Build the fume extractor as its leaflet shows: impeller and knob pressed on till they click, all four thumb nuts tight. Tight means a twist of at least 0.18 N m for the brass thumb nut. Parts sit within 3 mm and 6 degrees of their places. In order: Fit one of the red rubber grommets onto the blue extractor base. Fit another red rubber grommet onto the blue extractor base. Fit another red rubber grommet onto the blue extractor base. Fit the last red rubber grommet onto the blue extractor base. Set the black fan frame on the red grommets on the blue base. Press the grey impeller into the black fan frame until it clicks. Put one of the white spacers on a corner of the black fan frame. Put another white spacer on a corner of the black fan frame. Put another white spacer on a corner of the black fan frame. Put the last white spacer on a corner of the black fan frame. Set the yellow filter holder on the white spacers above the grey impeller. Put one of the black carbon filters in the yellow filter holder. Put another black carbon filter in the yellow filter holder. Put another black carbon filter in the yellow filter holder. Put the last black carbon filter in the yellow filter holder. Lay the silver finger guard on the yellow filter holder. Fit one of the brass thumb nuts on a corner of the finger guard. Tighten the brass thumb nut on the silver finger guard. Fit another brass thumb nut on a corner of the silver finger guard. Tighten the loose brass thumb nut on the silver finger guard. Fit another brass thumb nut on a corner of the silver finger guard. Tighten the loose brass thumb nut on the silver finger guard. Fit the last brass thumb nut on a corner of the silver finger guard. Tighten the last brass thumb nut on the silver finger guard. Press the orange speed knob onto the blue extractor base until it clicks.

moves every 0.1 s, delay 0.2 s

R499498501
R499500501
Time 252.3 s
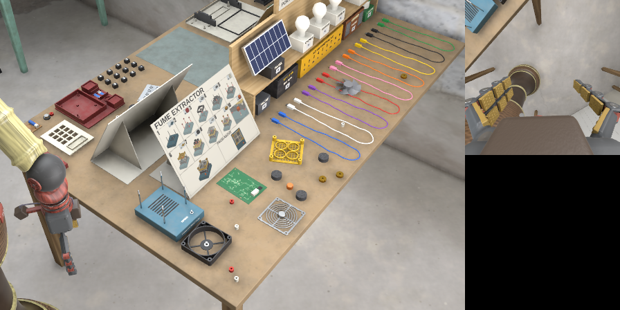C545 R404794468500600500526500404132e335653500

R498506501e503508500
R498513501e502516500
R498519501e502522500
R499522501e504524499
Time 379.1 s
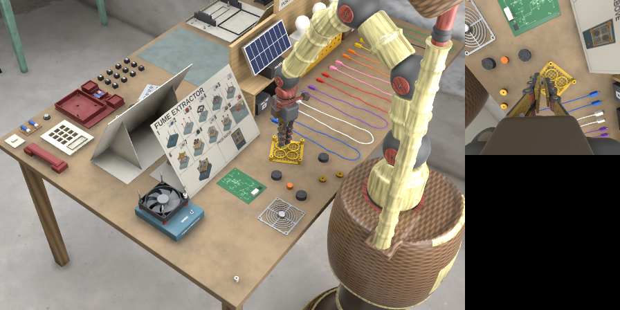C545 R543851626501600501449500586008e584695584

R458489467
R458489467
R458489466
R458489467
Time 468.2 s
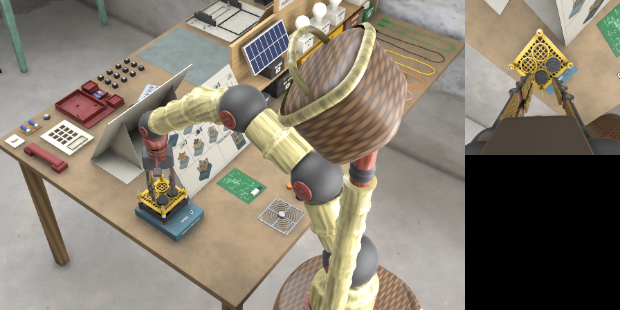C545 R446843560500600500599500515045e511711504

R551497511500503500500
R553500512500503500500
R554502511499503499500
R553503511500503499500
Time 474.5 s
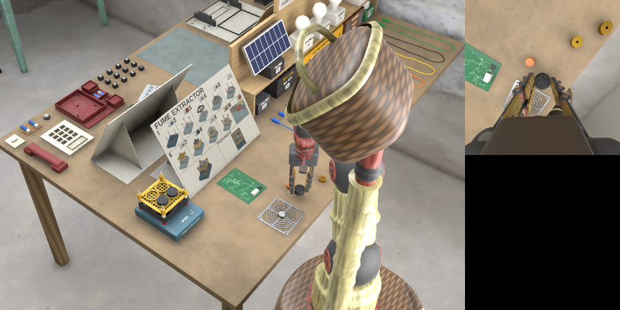C545 R557864586500600501600500494036e565711525

R449483495500498500500
R449483494500498501500
R450483494500497501500
R450483495
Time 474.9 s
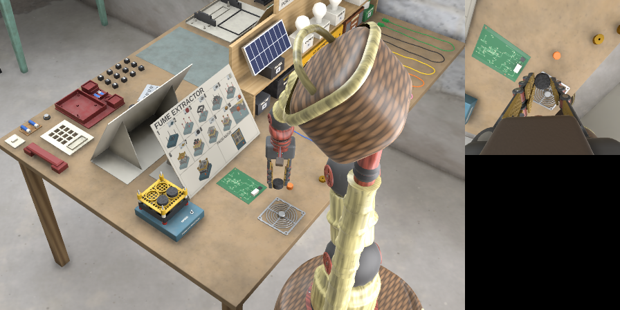C545 R537855584501600500600499497036e555706520

R449483495500498501500
R449483495499498501500
R449483495500498501500
R449483495500498501500
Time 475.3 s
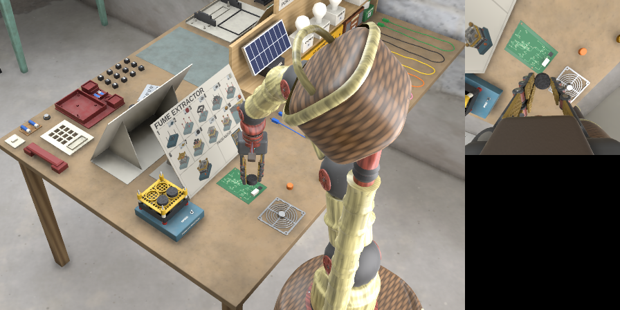C545 R514848582501600500600499501036e545704516

R449483494500497501500
R449482495
R449484495500498501500
R449485495500498501500
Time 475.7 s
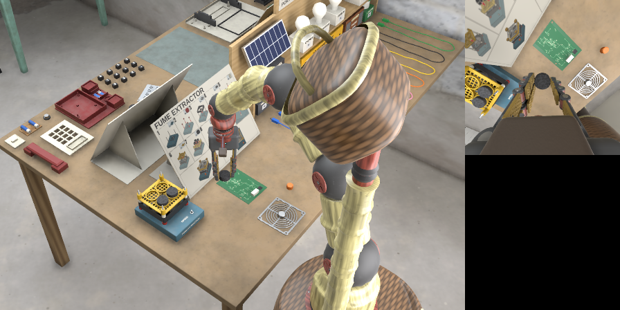C545 R492842580501600500600499504036e535704512

R449488494500498501500
R448490495500497501500
R448495495
R448498495500498501500
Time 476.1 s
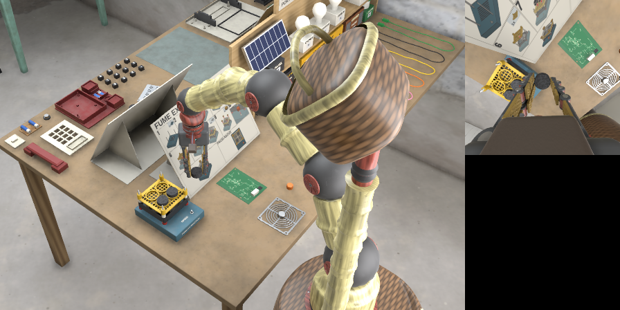C545 R469836578501600500600499507036e525706511

R453501495500498501500
R461504496500498501500
R477509497
R491512498
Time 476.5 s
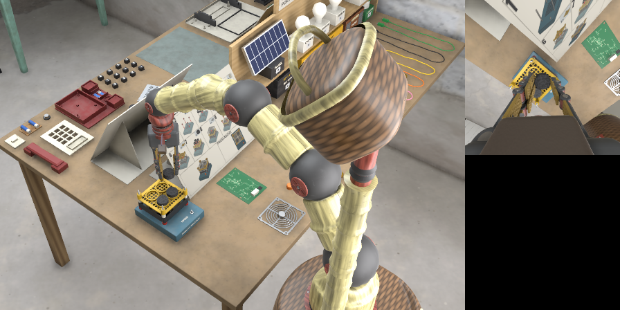C545 R447836576501600499599499510036e513714511

R499508499
hold
hold
hold
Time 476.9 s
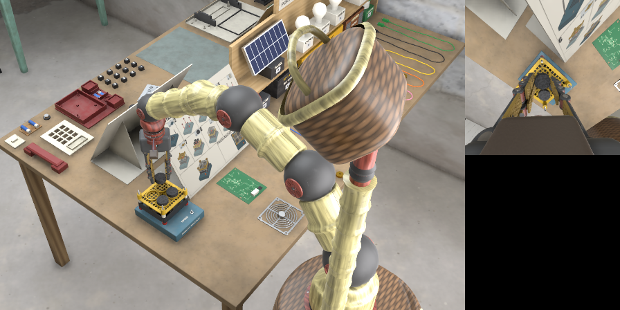C545 R443841575500600500599500511036e509718512

hold
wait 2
R502498500
hold
hold
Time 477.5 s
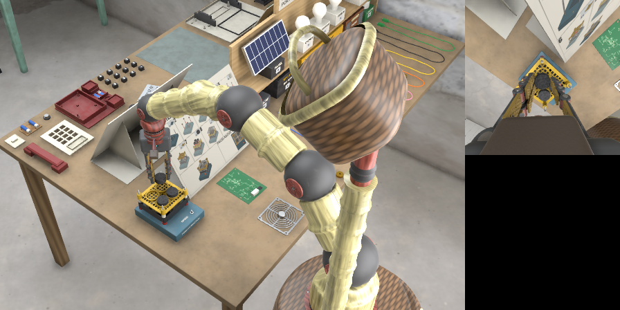C545 R443841575500600500599500511036e509719512

hold
R502506500
R502512500
R502516500
R501513500
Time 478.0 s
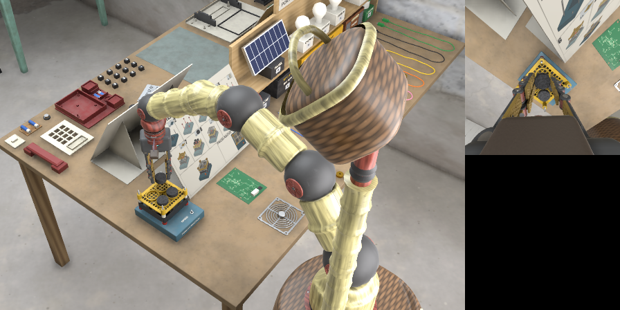C545 R443841576500600500599500511036e509719512

R501510499
R501506499
R501504500
R501504500
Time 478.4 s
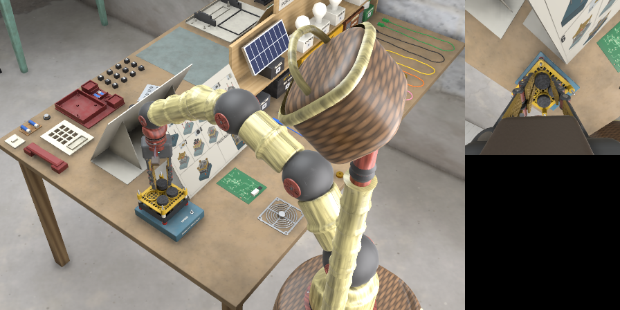C545 R443848576500600499599500511036e508723514

hold
hold
hold
hold
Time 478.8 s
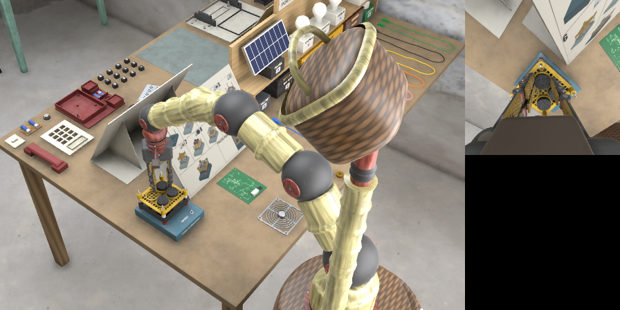C545 R443851576500600500599500511036e507724514

R501498499501500500510
R501498499501500500509
hold
hold
hold
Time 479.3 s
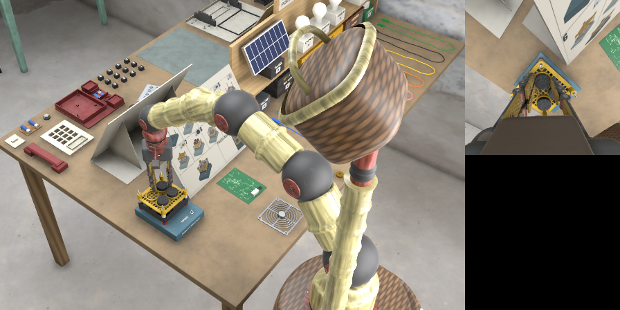C545 R443851576500600500599500511036e507723514

hold
hold
hold
hold
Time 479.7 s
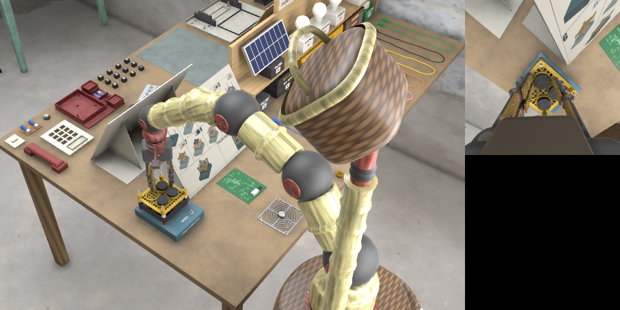C545 R443851576500600500599500511045e507723514

hold
R501490500
R501479500
R501466500
R502458499
R501451500
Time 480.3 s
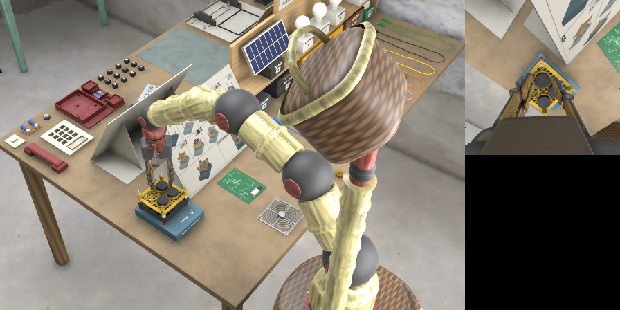C545 R443847576500600501599500511045e508721513

R501449499
R501447500
R501447500
R501451499
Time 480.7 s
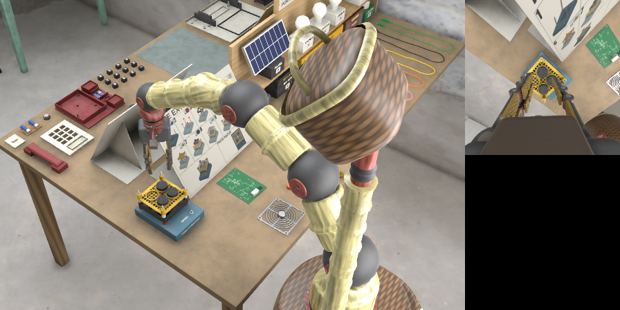C545 R443827576500600501599500511045e512712509

R501455499
R501465500
R501474501
R501487500
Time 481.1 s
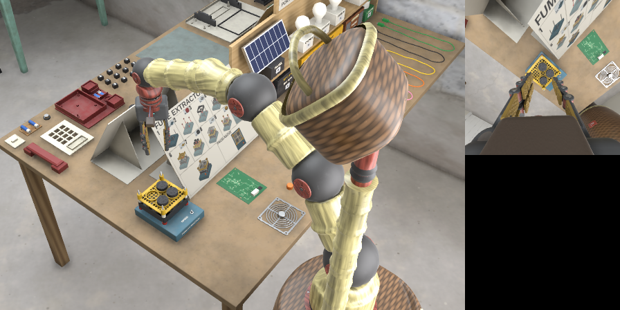C545 R443806575500600501599500511045e516704505

hold
hold
R502498499
hold
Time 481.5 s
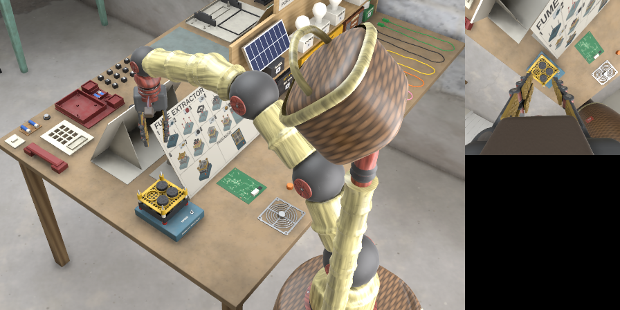C545 R443800576500600500599500511045e517703505

B500502497
B500506491
B499510483
B499515476
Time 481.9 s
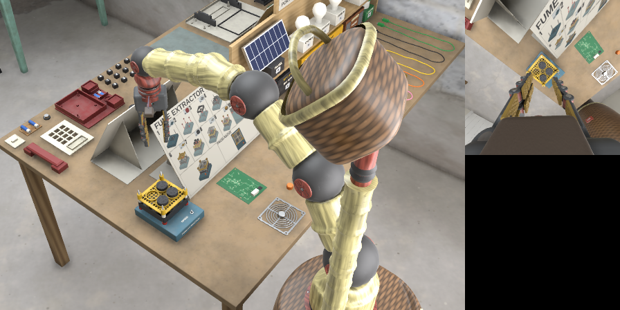C545 R444800576500600500599500511045e517702504

B499519470
B498523464
B498527457
B498531451
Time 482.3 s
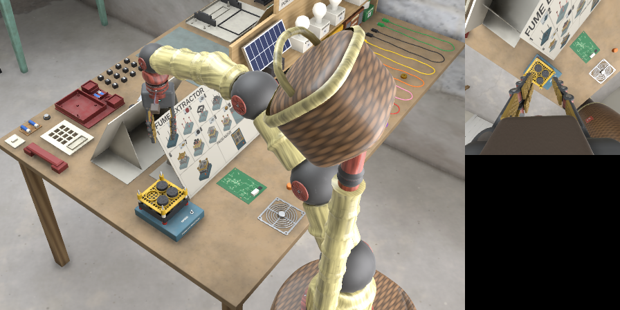C545 R449800580500600500600500504045e517702503

B499534445
B499538440
B498541435
B498543431
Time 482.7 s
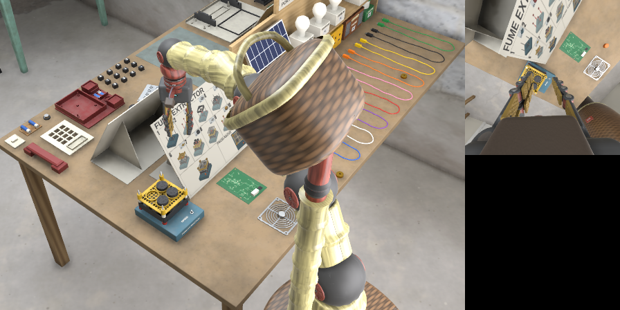C545 R462800587500600500599500490045e519702501

B499546427
B499548424
B499550421
B499551418
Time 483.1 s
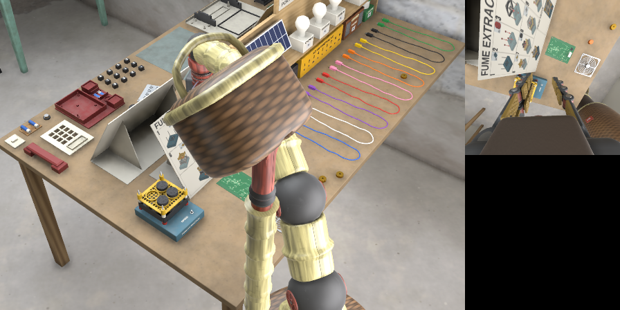C545 R482800593500600500595500469045e520702498

B499552416
B499553416
B499553416
B499553415
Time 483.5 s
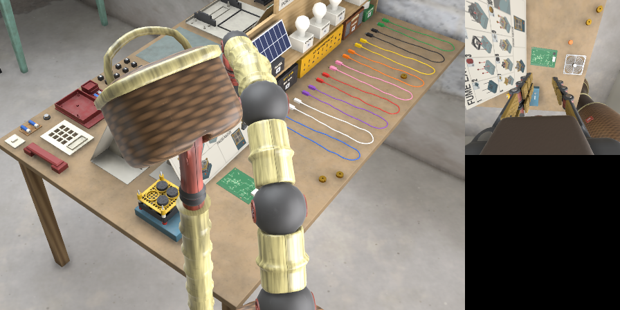C545 R507800595500600500585500447045e520703494

B499553416
B499552417
B499551419
B499549422
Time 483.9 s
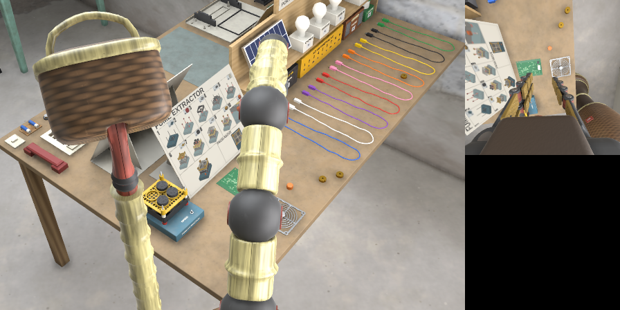C545 R530800592500600500571500429045e520703490

B499547425
B498545428
B498543432
B499540436
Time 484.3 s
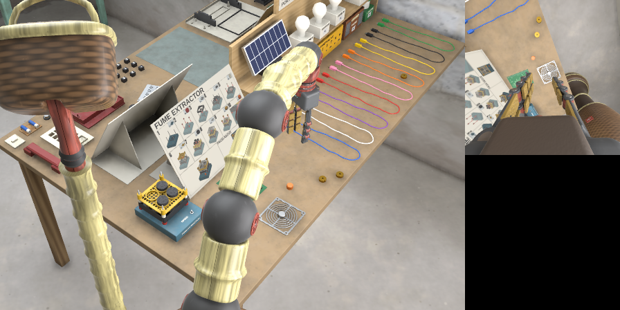C545 R555800582500600500549500413045e518703486

B499537441
B498534447
B498530453
B499526458
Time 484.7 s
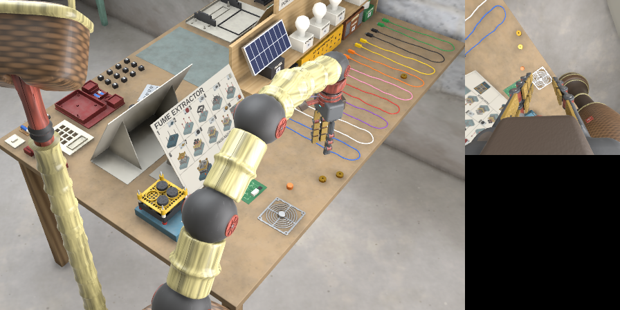C545 R571800570500600500532500405045e517702483

B499522465
B499518472
B499514478
B499509485
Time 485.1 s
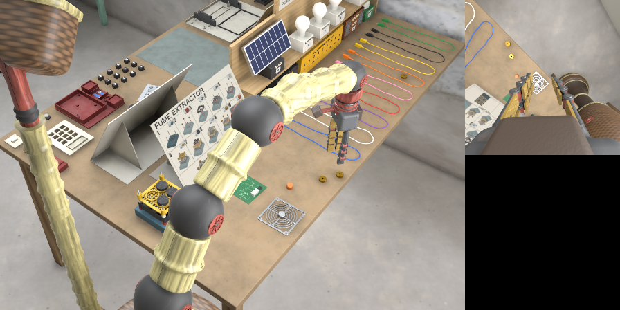C545 R579800561500600500520500402045e515702481

B499505492
B500503498
B502506501
B504512504
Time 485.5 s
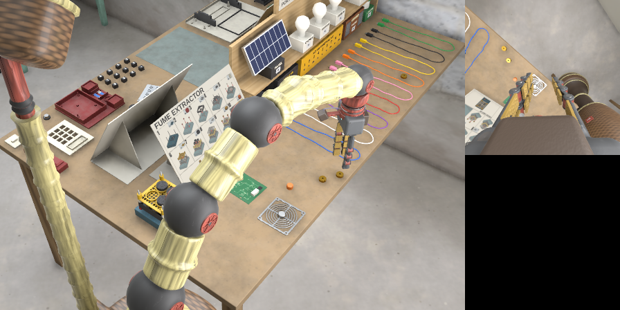C545 R583800557500600500514500401045e514702481

B505518506
B507525507
B509531509
B511537511
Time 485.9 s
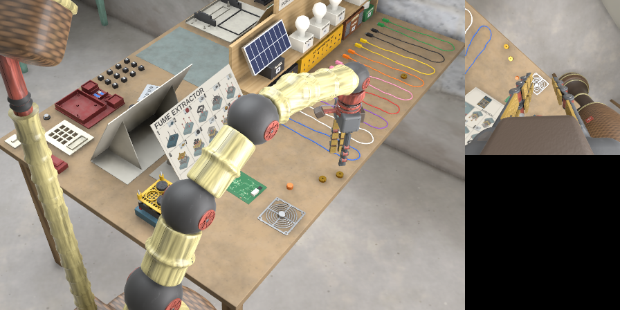C545 R579800561500600500515500401045e511703486

B512542512
B513548513
B514552515
B516556516
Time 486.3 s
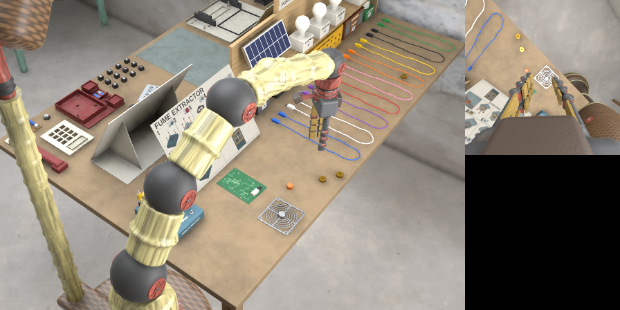C545 R565800578500600500518500402045e499702500

B517560517
B517564518
B518567519
B519568519
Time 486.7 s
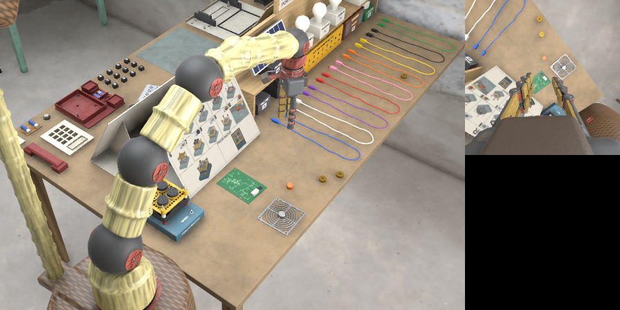C545 R542800603500600500523500403045e479702522

B519569520
B519570520
B519571520
B519570520
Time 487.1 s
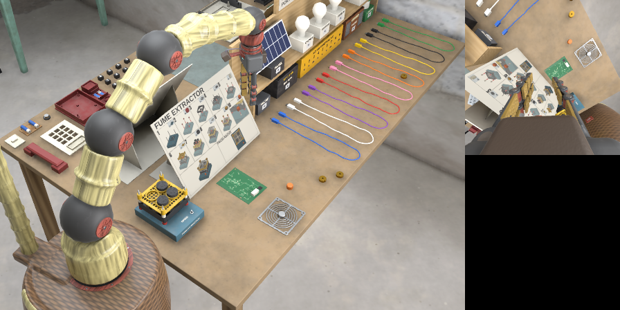C545 R512800632500600500529500404045e454702547

B519569520
B518567519
B517565518
B517562517
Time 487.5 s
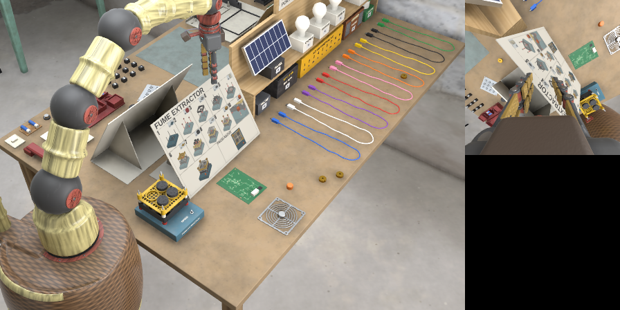C545 R479800659501600500534500406045e427702571

B516559517
B515555516
B514550514
B513545513
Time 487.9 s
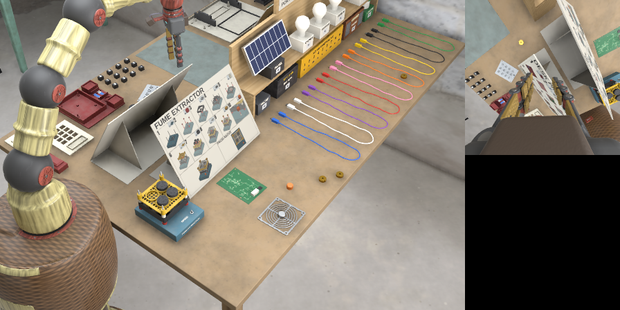C545 R452800680501600500539500408045e401702591

B511540511
B510535509
B508529508
B506522507
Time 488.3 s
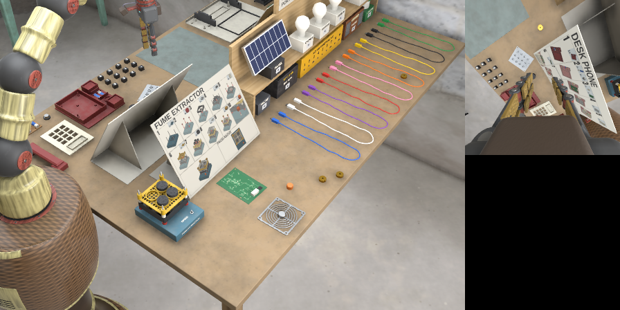C545 R425800698501600500543500410045e382702605

B504515505
B503509502
hold
hold
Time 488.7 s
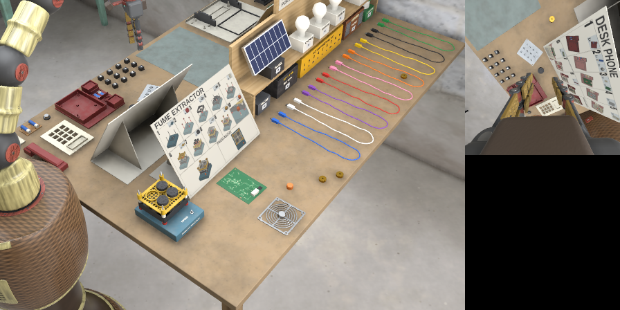C545 R413800706501600500545500411045e372702612

hold
hold
hold
R499503499500497500507
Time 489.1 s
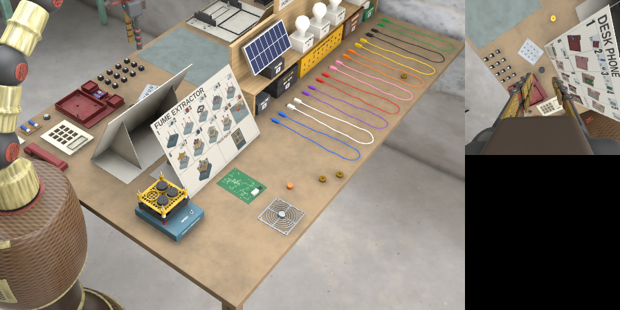C545 R413800706500600500545500411045e371702613

R498507498500493500500
R497513497500488500500
R496516497500484500500
R496519497500482500500
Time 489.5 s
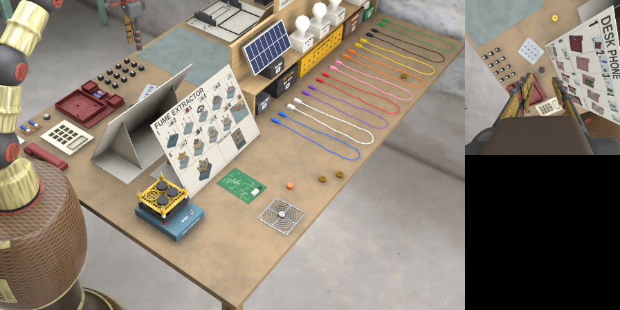C545 R412802706500600500549500413045e371703613

R495521497500482500500
R495521497500481500500
R495521497500481500500
R496520497501481500500
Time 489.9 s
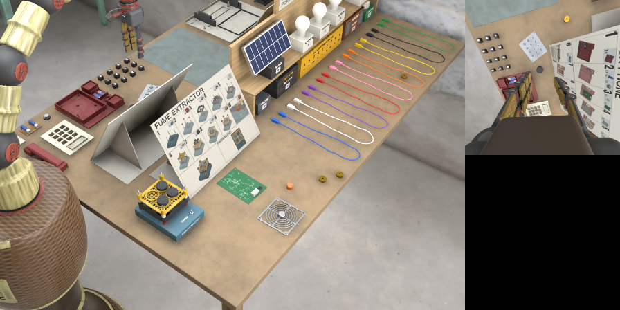C545 R410810706500600500570500428052e371705615

R496521497501481500500
R495520497500481500500
R495521497500482500500
R495521497500482500500
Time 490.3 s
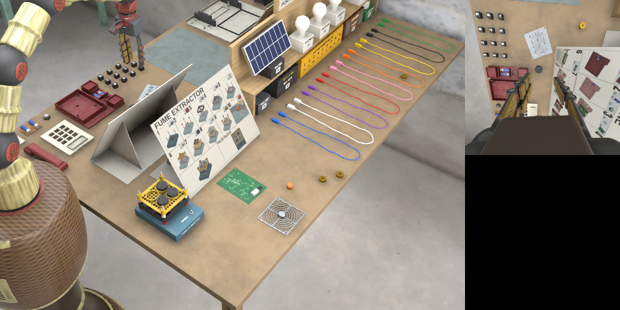C545 R409819705500600500586500448052e371707616

R495521497500481500500
R496520497500481500500
R496521497500481500500
R495521497501481500500
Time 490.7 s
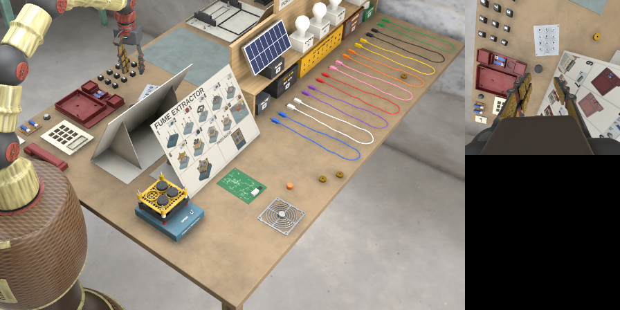C545 R406830705500600500598500478052e371710618

R495520497501481500500
R495520497500481500500
R495521497500481500500
R495521498500482500500
